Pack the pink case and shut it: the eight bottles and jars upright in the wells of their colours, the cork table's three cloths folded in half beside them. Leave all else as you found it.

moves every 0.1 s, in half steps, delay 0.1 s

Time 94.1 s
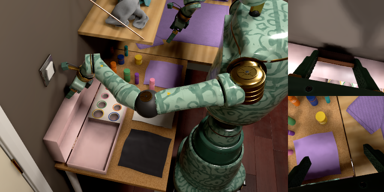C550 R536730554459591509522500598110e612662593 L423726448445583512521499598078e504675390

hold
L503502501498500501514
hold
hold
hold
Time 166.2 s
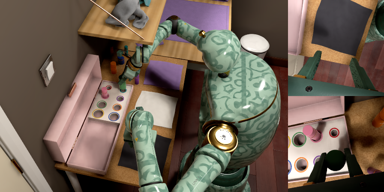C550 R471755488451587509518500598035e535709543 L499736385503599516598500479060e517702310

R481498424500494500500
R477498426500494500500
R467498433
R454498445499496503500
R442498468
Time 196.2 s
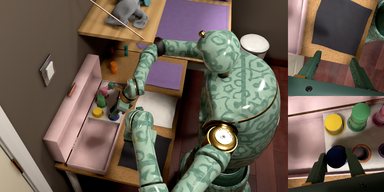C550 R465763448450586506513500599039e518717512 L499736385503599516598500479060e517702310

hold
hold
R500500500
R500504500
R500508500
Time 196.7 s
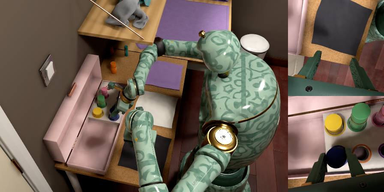C550 R465763448450586506513500599039e518717512 L499736385503599516598500479060e517702310

R500510500
R502510499
R502510499
R502510499
R502510499
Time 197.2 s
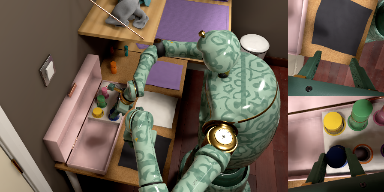C550 R464766449449586506513500599039e518719512 L499736385503599516598500479060e517702310

R502510499
R502510499
R502510499
R502510499
R502510499
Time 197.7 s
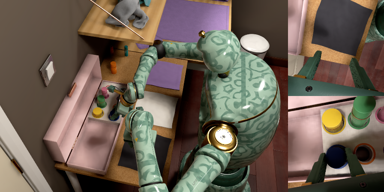C550 R464769448450586506513500599039e518721512 L499736385503599516598500479060e517702310

R502498499
hold
hold
hold
hold
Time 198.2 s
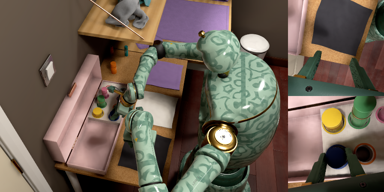C550 R464769448449586506513500599039e518721512 L499736385503599516598500479060e517702310

hold
hold
hold
R502498499499500498512
hold
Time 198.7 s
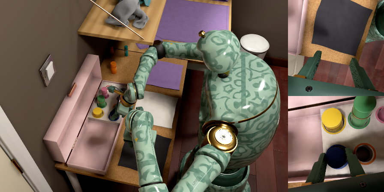C550 R464769448449586506513500599039e518721512 L499736385503599516598500479060e517702310

hold
hold
R503494501
R504478501
R508458500
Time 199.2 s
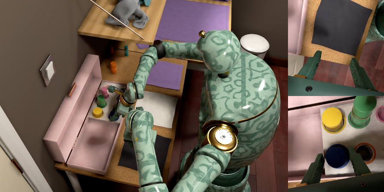C550 R465768448450587506513500599051e518721512 L499736385503599516598500479060e517702310

R513438500
R512434513
R505452542502502499500
R499474570
R494490581500502500500
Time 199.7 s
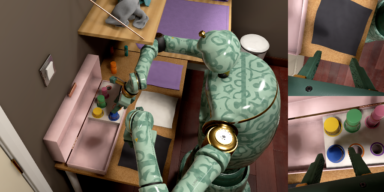C550 R467755452450586507513500599051e519712516 L499736385503599516598500479060e517702310

R491498586500504500500
R491500586
R493500586500504500500
R491500586
R491498586500502500500
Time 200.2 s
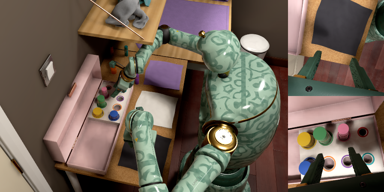C550 R465754475450586508516500599051e527713533 L499736385503599516598500479060e517702310

R491498586500504500500
R493500586502504499503
R493498584
R491498585500504500500
R491500586
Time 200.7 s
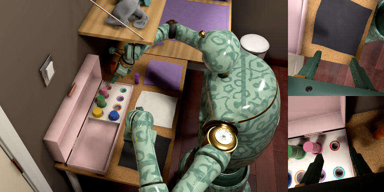C550 R463754498451587509518499598054e538715545 L499736385503599516598500479060e517702310

R493500586500502500500
R493498584500502500500
R492500576500504500500
R494506567
R494508556
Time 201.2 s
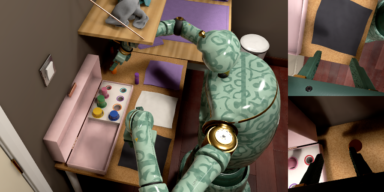C550 R461754520452587510521500598054e547716553 L499736385503599516598500479060e517702310

R497510545
R499510530
R500504515
hold
hold
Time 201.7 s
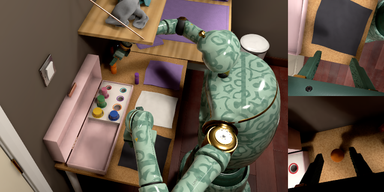C550 R460757531452587510521500598054e551717555 L499736385503599516598500479060e517702310

R500498500
hold
hold
hold
hold
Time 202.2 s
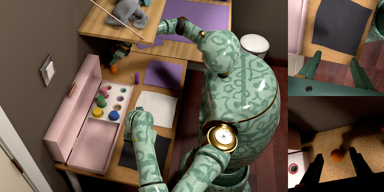C550 R460757531452587511521500598054e551717555 L499736385503599516598500479060e517702310

R500508500500500500497
R498520501500500500494
R498528501
R496532501
R496530501501500502500
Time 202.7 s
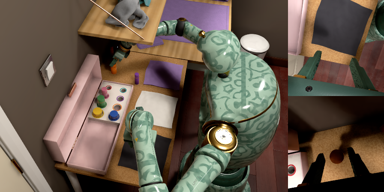C550 R459761531452587511521500598048e551720555 L499736385503599516598500479060e517702310

R498528501501500502496
R497522499
R498516501
R500510500
hold
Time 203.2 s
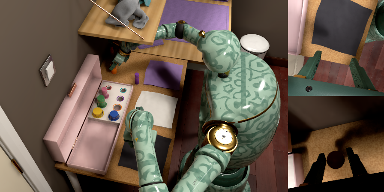C550 R458768531451587511521500598044e551723554 L499736385503599516598500479060e517702310

hold
R502498499500500500494
hold
R500498500500500500494
hold
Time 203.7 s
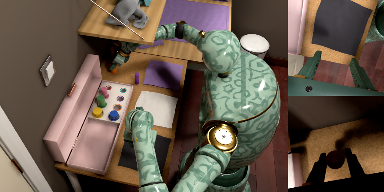C550 R458768531451587511521500598038e551723554 L499736385503599516598500479060e517702310

R500498500500500500494
hold
R502498499
hold
hold
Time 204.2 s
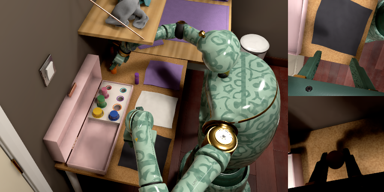C550 R458768531451587511521500598031e551723554 L499736385503599516598500479060e517702310

hold
hold
R500482500
R502464499
R508448491
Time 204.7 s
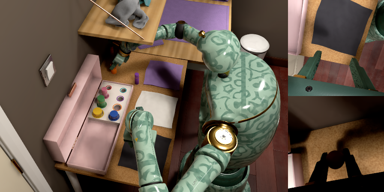C550 R458765531451587511521500598031e550721554 L499736385503599516598500479060e517702310

R513444481
R524460463500498500500
R536480447
R544494440500498500500
R546498438500498500500
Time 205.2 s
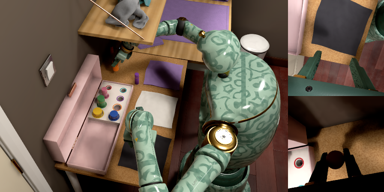C550 R463756524451586510520500598031e551718555 L499736385503599516598500479060e517702310

R542500434
R536500432499496498500
R526500427
R514502424500496500500
R503500424
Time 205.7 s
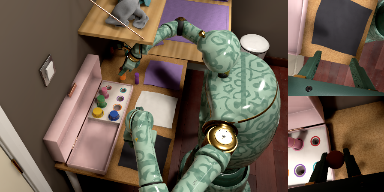C550 R473756504451586509518500598031e546717552 L499736385503599516598500479060e517702310

R495498424500498500500
R491498423499496498500
R489500424
R488500426500498500500
R488498426499498503500
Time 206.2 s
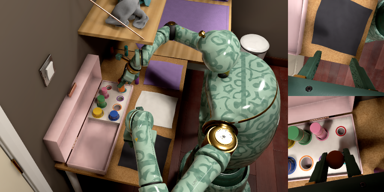C550 R471756486451587508515499599031e535716542 L499736385503599516598500479060e517702310

R489498426498496501500
R491498430
R491500438500498500500
R493504450501498502500
R497514471
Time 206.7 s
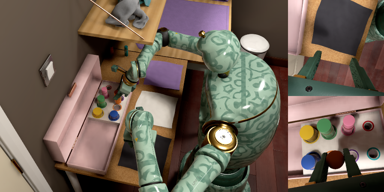C550 R467757465451587507513500599031e523716526 L499736385503599516598500479060e517702310

R499520490
R501514497
R502506499
hold
hold
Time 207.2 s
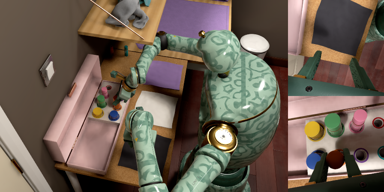C550 R467760463450586507513500599031e523718525 L499736385503599516598500479060e517702310

hold
hold
hold
hold
hold
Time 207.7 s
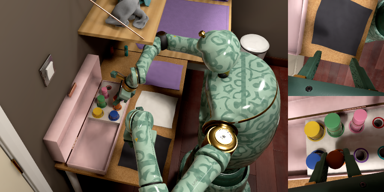C550 R467760463450586507513500599031e523718525 L499736385503599516598500479060e517702310

hold
hold
hold
hold
hold
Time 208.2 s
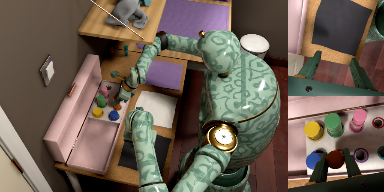C550 R467760463450586507513500599031e523718525 L499736385503599516598500479060e517702310

hold
hold
hold
hold
R500500500
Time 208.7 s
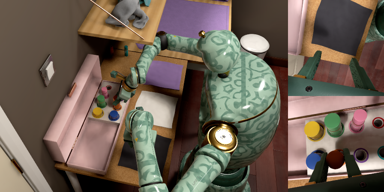C550 R467760463450586507513500599031e523718525 L499736385503599516598500479060e517702310

R500504500
R502508499
R502508499
R502508499
R502510499
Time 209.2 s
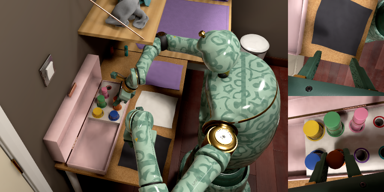C550 R467762463450586507513500599031e523719525 L499736385503599516598500479060e517702310

R502512499
R500512500
R500510500
R502510499
R503510501
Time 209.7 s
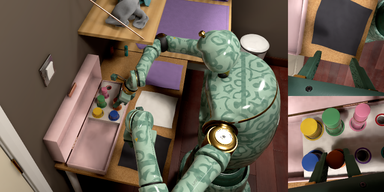C550 R466765463450586507513500599031e524721524 L499736385503599516598500479060e517702310

R503510501
R500510500
R500510500
R500498500
hold
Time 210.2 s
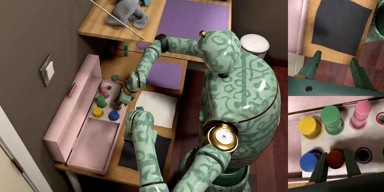C550 R467766463450586507513500599031e524722525 L499736385503599516598500479060e517702310

hold
hold
hold
R502500499
hold
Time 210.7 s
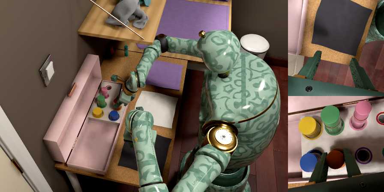C550 R467766463450586507513500599031e524722525 L499736385503599516598500479060e517702310

hold
R502500499499500498510
hold
R500498500500500500500
R501498502
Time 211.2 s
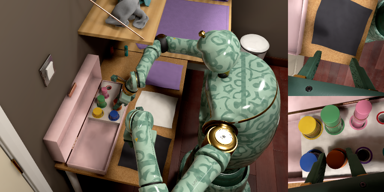C550 R467767463450587507513500599041e524722524 L499736385503599516598500479060e517702310

R503492501
R508476500
R511458501
R512444511
R509444529500502500500
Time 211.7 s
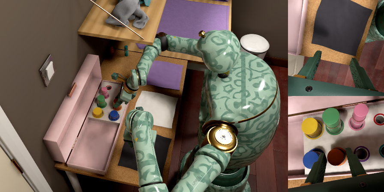C550 R468762463450586507513500599041e524719525 L499736385503599516598500479060e517702310

R498464555500504500500
R491486578500504500500
R487498588499504498500
R487500588500506500500
R487500588500506500500
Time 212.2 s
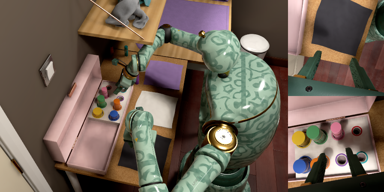C550 R467754479451587508515500599041e530715536 L499736385503599516598500479060e517702310

R487498588500504500500
R487500588500504500500
R487500588501506502500
R487500588500506500500
R487498586500506500500
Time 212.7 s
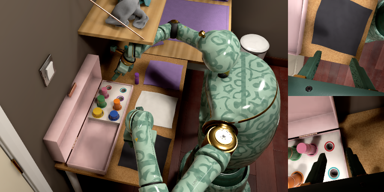C550 R463754504451587510521500598041e543717549 L499736385503599516598500479060e517702310

R486498588
R487498588501504502500
R487500588501506502500
R487500586500506500500
R487498588500506500500
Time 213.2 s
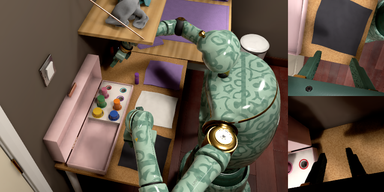C550 R460754528452587512525500597041e550717555 L499736385503599516598500479060e517702310

R487498588
R487498588503504501500
R489500585502506499500
R488500583500506500500
R489502579501504502500
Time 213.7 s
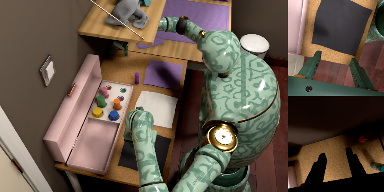C550 R457754552453587514529500596041e553717556 L499736385503599516598500479060e517702310

R490508568501504502500
R492514555
R494516542
R496514528
R498506513
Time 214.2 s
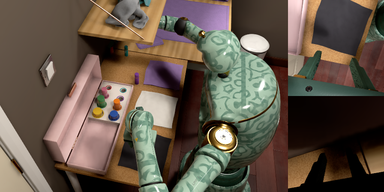C550 R454757566453587515531501595041e552718556 L499736385503599516598500479060e517702310

hold
R502498499
hold
hold
hold
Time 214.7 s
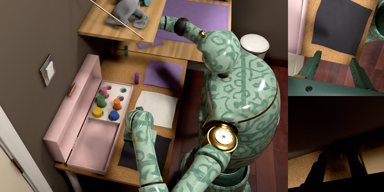C550 R454758568452587515531500595041e552719556 L499736385503599516598500479060e517702310

hold
hold
R500508500500500500497
R498518501500500500494
R497528503
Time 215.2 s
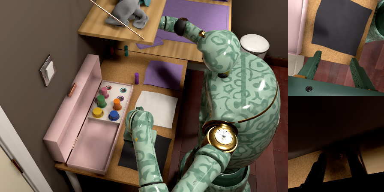C550 R454759568453587515531500595038e552719556 L499736385503599516598500479060e517702310

R497530503500500500497
R499530503
R498526501
R498522501
R498516501
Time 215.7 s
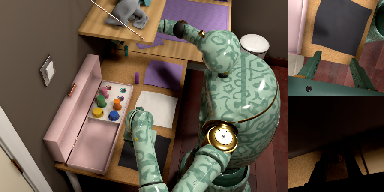C550 R453767569453587515531500595032e551722554 L499736385503599516598500479060e517702310

R500508500
R502502499503500501497
R502498499503500501497
R502498499500500500494
R500498500
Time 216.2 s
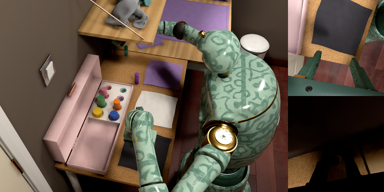C550 R453769569452586516531499595029e551723554 L499736385503599516598500479060e517702310

R500498500500500500494
hold
R502498499500500500494
hold
hold
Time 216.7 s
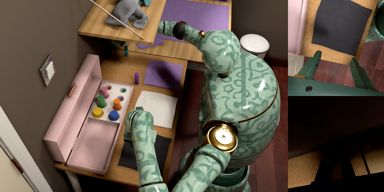C550 R453769569453587516531500595017e551723554 L499736385503599516598500479060e517702310

hold
R500498500500500500504
hold
R500492500
R502476499
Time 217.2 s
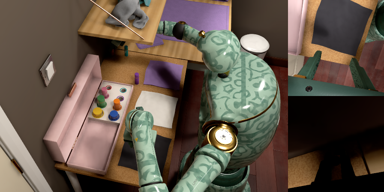C550 R453769569453587516531500595017e551723554 L499736385503599516598500479060e517702310

R503458497
R505446488e502474508
R506448471500498500500e507472508
R511468448e509486508
R517486432500496500500
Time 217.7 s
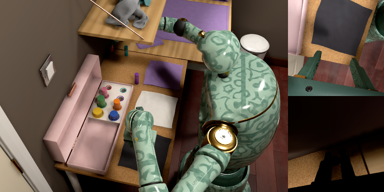C550 R454758564452586516530500595017e552718556 L499736385503599516598500479060e517702310

R517496426
R516498424497496499500
R515500422497496499500
R515500422500496500500
R515500422500496500500
